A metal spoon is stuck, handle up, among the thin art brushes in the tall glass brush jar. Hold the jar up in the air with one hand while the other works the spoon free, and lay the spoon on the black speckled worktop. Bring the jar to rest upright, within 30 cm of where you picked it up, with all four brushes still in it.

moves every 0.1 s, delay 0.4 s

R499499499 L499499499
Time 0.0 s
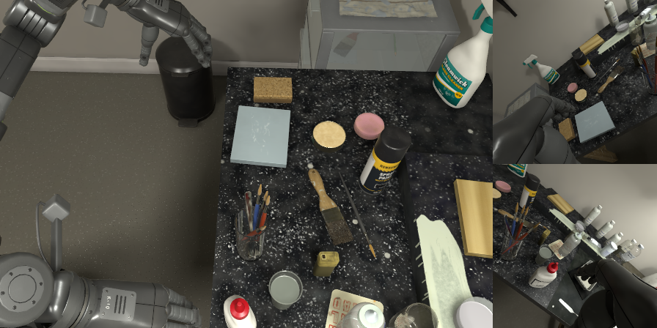C558 R469650282500600500600500502096t515488623i521606624m504606625r487607622l472604602e439619203 L469641396500600500400500498096t515512623i521394624m504394625r487393622l472396602e393642428

hold
Ri501500500r500489501l500498501
Ri502500500m501500500r500458494l502476507
Rm502500500r502436467l506446496
Rm502500500r503448447l507438468
Ri501500500r502475456l504462454
Rr501496479l502488462
Rr500500495l500500484
Rr500501495l501500494
L500501496499500500500
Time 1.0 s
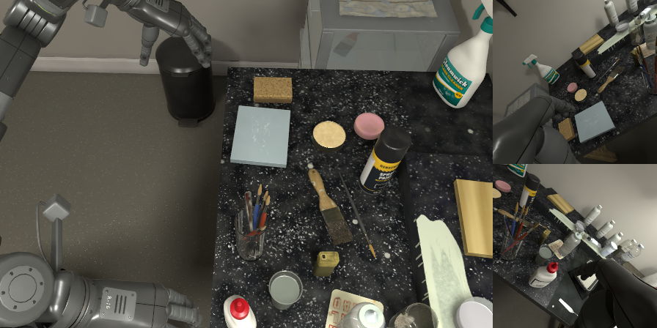C558 R469650282500600500600500502096t515488623i523606624m506606625r489543592l477551598e439619203 L469641396500600500400500498096t515512623i521394624m504394625r487393622l472396602e393642428

L502505491497501500500
L506512485493501500500
L510519479489501500500
L513527474486502501500
L516532470483503501500
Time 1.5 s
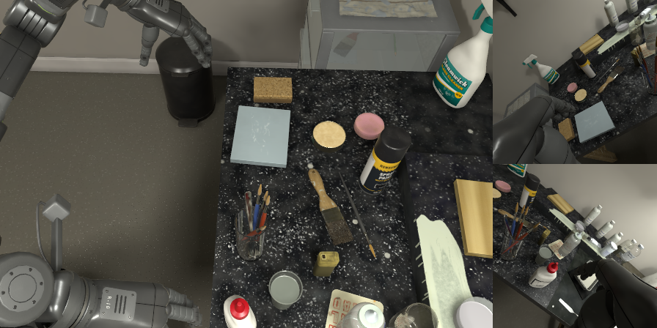C558 R469650282500600500600500502096t515488623i524605624m506606625r490540568l479539560e439619203 L469641396500600500400500497096t515512623i521394624m504394625r487393622l472396602e393642428

L518533469482503501500
L519533468481503501500
L520534469481503501500
L521534471481503501500
L522533473481502501500
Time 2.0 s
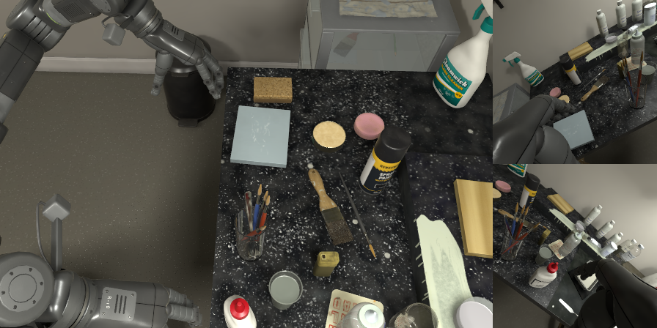C558 R469650282500600500600500502096t515488623i524605624m506606625r490540567l479539559e439619203 L475652384498598479400498501096t515512623i521394624m504394625r487393622l472396602e393646428

L523532474481502501500e511510497
L524532476482503501500
L526531479482503500500
L527531480481502501500
L528530482481502501500
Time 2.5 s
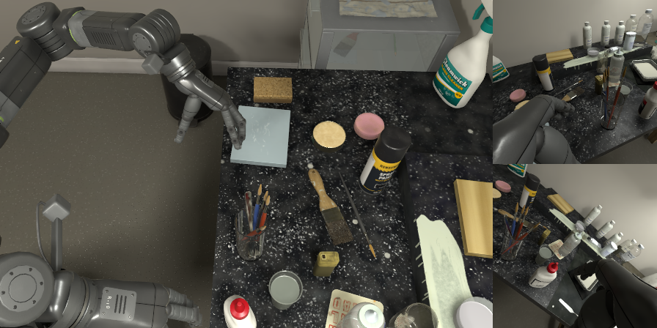C558 R469650282500600500600500502096t515488623i524605624m506606625r490540567l479539559e439619203 L485670368493585448400496507096t515512623i521394624m504394625r487393622l472396602e397652428

L526528482483502501500
L522525482485502500500
L516519483488502500500
L510513486491501500500
L504506491
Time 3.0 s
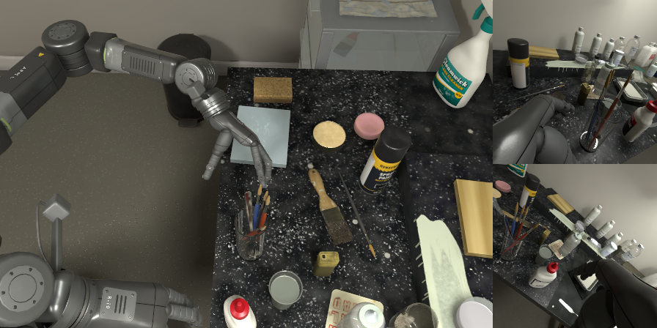C558 R469650282500600500600500502096t515488623i524605624m506606625r490540567l479539559e439619203 L499686356488563423401497514096t515512623i521394624m504394625r487393622l472396602e407661423

L501501495498500500500
L499498498
hold
hold
L499499499
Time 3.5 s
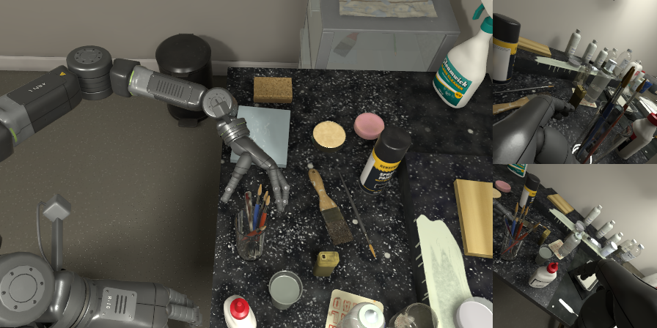C558 R470650282500600500600500502096t515488623i524605624m506606625r490540567l479539559e439619203 L507695349485547413401499517096t515512623i521394624m504394625r487393622l472396602e415671417

hold
L498498498
hold
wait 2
L500501492498500500500t500497501i500503501m500503500r500503500l500502501
L500504484495501501500t500496501i500505501m500505500r500505500l500503502
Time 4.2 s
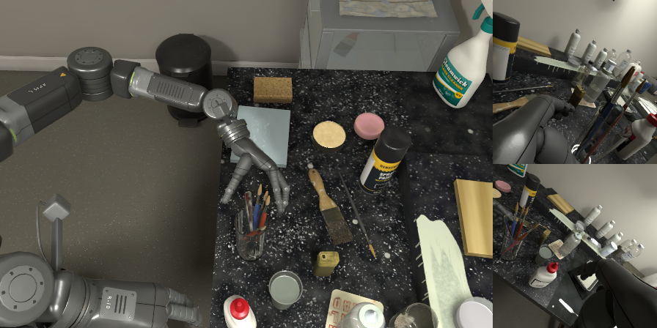C558 R469650282500600500600500502096t515488623i524605624m506606625r490540567l479539559e439619203 L507695348485547413401499517096t515512623i521394624m504394625r487393622l472396602e415672417

L500508473493501501500t500495501m500505500r500505500
L499509467493501501500t500495501i500506500m500505500r500505500e509511490
L496507469t500494500i500505500m500505500r500505500l500503502
L495504477498500500500t500495500i500505500m500505500r500505500l500504502
L495502488t500496500i500505500m500505500r500505500
Lt500496500i500505500m500505500r500505500
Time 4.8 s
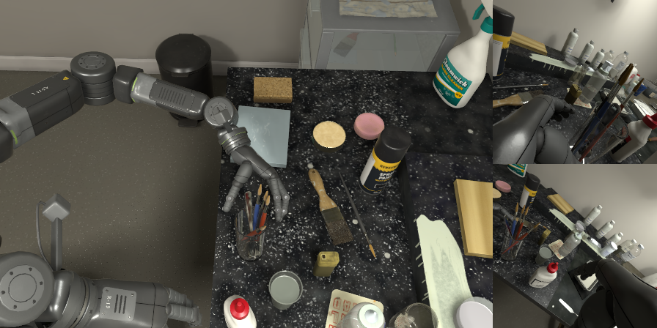C558 R469650282500600500600500502096t515488623i524605624m506606625r490540567l479539559e439619203 L507696342483541410402499518094t515508624i521399625m504398625r488398622l472398604e417675415

Lt500495500i500505500m500505500r500505500l500502501
Li500505500m500505500r500505500
Lt500496500i500505500m500505500r500505500l501502501
Lt500496500i500505500m500505500r500505500l501503501
Lt500496500i500505500m500505500r500505500l500504502
